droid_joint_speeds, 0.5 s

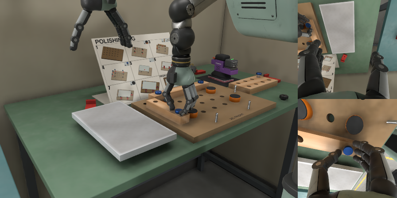R joints 87 -6 -114 101 -67 -7 -13, 349 84 71, -1 1 -100, -87 -49 0, 33, tips 0 -24 145, 23 22 146, 0 26 146, -23 22 146. L joints 138 67 -128 134 -84 18 62, 380 332 300, -1 0 -100, 0 100 0, 126, tips 0 76 145, 23 -74 147, 0 -74 147, -23 -74 147. Torso joints 870. Base. Camera -309 541 405, 83 -43 -36, -46 -89 0

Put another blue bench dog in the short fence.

[0.05, 0.02, 0.05, 0.07, -0.05, 0.03, 0.05, 0.88, 0.000, 0.020, 0.000, 0.000, -0.021, 0.000, 0.000, -0.017, 0.000, 0.000, -0.020, 0.000, 0.00, 0.00, 0.00, 0.00, 0.00, 0.00, 0.00, 0.00, 0.000, 0.000, 0.000, 0.000, 0.000, 0.000, 0.000, 0.000, 0.000, 0.000, 0.000, 0.000, 0.000, 0.000, 0.000, 0.000]
